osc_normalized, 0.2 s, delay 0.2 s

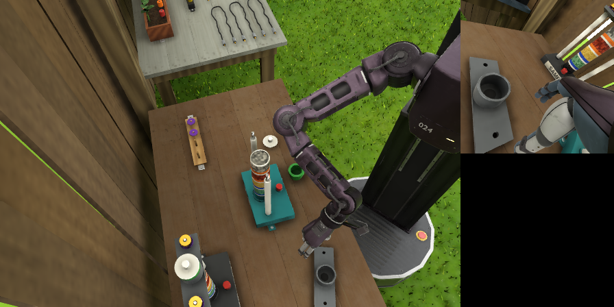R 469 -94 86, 0 0 -100, 97 -23 0, 72, tips 12 -3 105, 20 82 106, 5 82 105, -8 34 55, -18 33 50. Base. Camera 802 9 1099, -34 -43 -83, -67 73 -10

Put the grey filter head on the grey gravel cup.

[0.064, 0.114, -0.038, -0.002, 0.001, -0.030, -0.81, 0.000, 0.000, 0.000, 0.000, 0.000, 0.000, 0.000, 0.000, 0.000, 0.000, 0.000, 0.000, 0.000, 0.000, 0.000, 0.000, 0.000, 0.000]
